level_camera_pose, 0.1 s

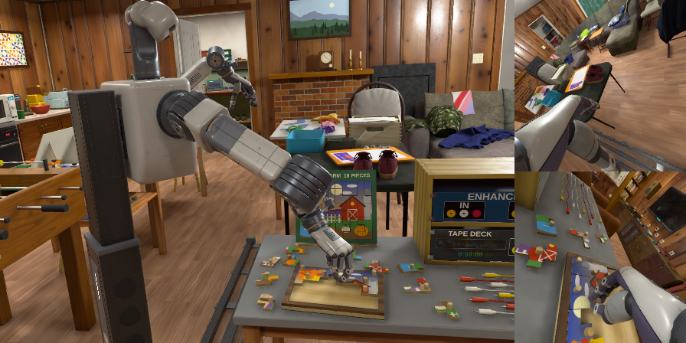R 193 576 1053, 1 100 -5, 72 -4 -70, 3, tips 14 37 124, 24 55 126, 6 56 125, -10 42 58, -22 41 53. L -65 164 1740, 0 100 0, -82 0 -57, 96, tips 15 12 123, 21 -106 124, 4 -106 125, -13 -107 122, -28 -104 102. Base. Camera 611, -1 25 97, 100 6 0
R548644513501600495572496430003t500500500i500500500m500500500r500500500l500500500 L484541685500600500418500443096t500500500i500500500m500500500r500500500l500500500 B500500500

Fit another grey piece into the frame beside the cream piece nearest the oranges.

R548645513501600495572496430005t500498500i499503500m500502500
